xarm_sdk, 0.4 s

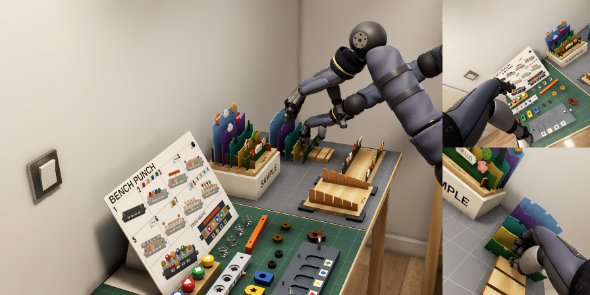R 626 -176 54, 24 2 -97, 97 6 24, 13, tips 15 33 124, 21 61 125, 4 61 125, -12 61 121, -27 63 109. L 404 459 431, 0 0 -100, -100 0 0, 96, tips 15 12 123, 21 -106 124, 4 -106 125, -13 -107 122, -28 -104 102. Base. Camera 50 1599 929, 42 -80 -43, -89 -45 -4
right.set_servo_cartesian([626.3, -176.2, 54.1, 166.0, 0.1, 93.8])
right.set_gripper_position(114)
right.move_thumb(14.7, 33.1, 124.0)
right.move_index(21.1, 61.2, 125.4)
right.move_middle(3.7, 60.6, 124.9)
right.move_ring(-12.3, 60.9, 121.2)
right.move_little(-27.3, 63.4, 109.4)
left.set_servo_cartesian([404.0, 458.9, 431.5, 180.0, 0.0, -90.0])
left.set_gripper_position(850)
left.move_thumb(15.0, 12.0, 123.1)
left.move_index(21.1, -105.7, 124.2)
left.move_middle(4.0, -106.2, 125.3)
left.move_ring(-12.6, -106.9, 121.5)
left.move_little(-28.1, -104.4, 102.2)
base.move(0.0, 0.0, 0.0)

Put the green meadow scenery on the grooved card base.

right.set_servo_cartesian([627.1, -176.6, 43.6, 165.9, 0.1, 93.7])
right.set_gripper_position(111)
right.move_thumb(14.6, 33.2, 124.0)
right.move_index(21.0, 61.6, 125.9)
right.move_middle(3.7, 60.9, 124.9)
right.move_ring(-12.2, 60.7, 121.2)
right.move_little(-27.4, 63.6, 109.4)
left.set_servo_cartesian([403.9, 459.0, 431.5, 180.0, 0.0, -90.0])
